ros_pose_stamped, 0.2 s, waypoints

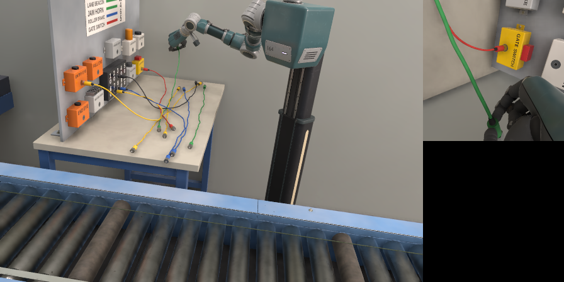R 47 -775 1035, -52 -61 -60, 86 -36 -38, 3, tips 19 33 107, 18 58 109, 7 46 62, -10 43 55, -22 42 50. Base. Camera 1139 988 1486, -56 -71 -43, -81 58 9
pose: {position: {x: 0.0468, y: -0.7755, z: 1.0351}, orientation: {x: 0.698, y: 0.561, z: -0.438, w: 0.083}}
gripper: {position: 0.0034}
thumb: {thumb_x: 0.0187, thumb_y: 0.0334, thumb_z: 0.1067}
index: {index_x: 0.0183, index_y: 0.0581, index_z: 0.1086}
middle: {middle_x: 0.0066, middle_y: 0.0455, middle_z: 0.0616}
ring: {ring_x: -0.0100, ring_y: 0.0429, ring_z: 0.0552}
little: {little_x: -0.0220, little_y: 0.0423, little_z: 0.0505}
base: {forward: 0.0000, left: 0.0000, turn_left: 0.000}

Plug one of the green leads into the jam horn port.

pose: {position: {x: 0.0646, y: -0.7772, z: 1.0662}, orientation: {x: 0.644, y: 0.628, z: -0.426, w: 0.096}}
gripper: {position: 0.0000}
thumb: {thumb_x: 0.0188, thumb_y: 0.0482, thumb_z: 0.0976}
index: {index_x: 0.0216, index_y: 0.0421, index_z: 0.0985}
middle: {middle_x: 0.0066, middle_y: 0.0457, middle_z: 0.0611}
ring: {ring_x: -0.0101, ring_y: 0.0431, ring_z: 0.0545}
little: {little_x: -0.0216, little_y: 0.0425, little_z: 0.0505}
